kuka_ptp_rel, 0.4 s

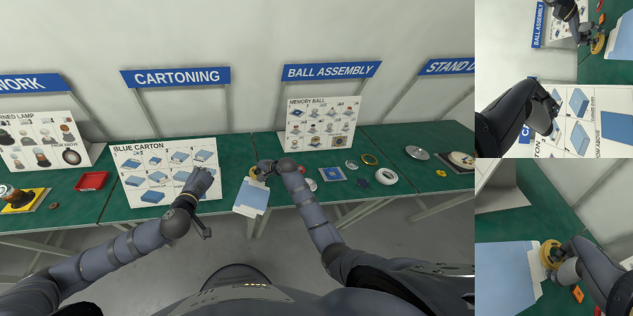R joints 12 13 -14 94 21 -66 -8, 547 -171 47, 0 0 -100, 92 38 0, 7, tips 15 32 124, 15 63 125, 7 45 63, -10 43 56, -22 42 51. L joints 20 39 -63 132 -28 -65 18, 466 97 209, 73 28 -62, -56 76 -32, 0, tips 21 -44 80, 17 -48 125, 6 -43 75, -10 -40 66, -22 -39 60. Torso joints 806. Base. Head -6 50. Camera 127 -8 713, 64 -7 -77, -10 -99 0

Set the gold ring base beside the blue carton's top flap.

R: PTP_REL {A1 -0.02, A2 0.01, A3 0.03, A4 0.08, A5 0.01, A6 -0.05, A7 0.00}
R: GRIP(0.0)
L: PTP_REL {A1 -6.55, A2 -5.29, A3 -10.60, A4 -8.24, A5 -23.25, A6 7.26, A7 -0.61}
